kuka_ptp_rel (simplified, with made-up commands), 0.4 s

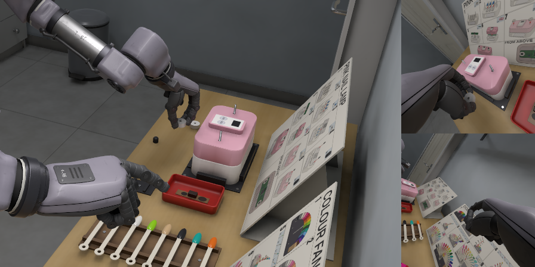R joints -34 23 127 66 -38 -53, 329 -200 292, 35 33 -88, 64 60 48, 0, tips 32 78 95, 26 110 122, 5 41 64, -11 37 59, -27 36 54. L joints -31 -4 93 -46 -52 86, 232 329 125, 0 0 -100, -46 -89 0, 18, tips 15 -30 124, 22 -63 125, 5 -64 125, -12 -42 56, -28 -39 51. Torso joints 700. Base. Camera 539 -686 759, -21 82 -53, 95 30 10

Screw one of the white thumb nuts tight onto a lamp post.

R: PTP_REL {A1 -0.11, A2 -0.04, A3 0.03, A4 0.00, A5 0.02, A6 -0.05}
L: PTP_REL {A1 14.63, A2 -3.59, A3 0.28, A4 0.66, A5 -26.27, A6 9.21}
L: GRIP(3.4)
